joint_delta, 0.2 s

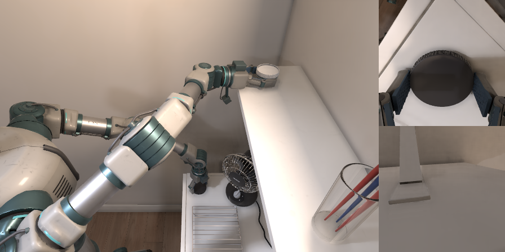R joints 118 -9 -124 49 -130 56 -87, 779 24 1445, 97 -18 -14, 18 98 0, 68. L joints 67 0 -124 28 -70 54 133, 580 110 811, 0 0 -100, 97 25 0, 75. Torso joints 530. Base. Camera 274 -533 1888, 28 68 -68, 92 -39 -2

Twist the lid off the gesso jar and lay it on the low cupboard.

R497499499497498497501491 L491490504474503503487491 B500500500
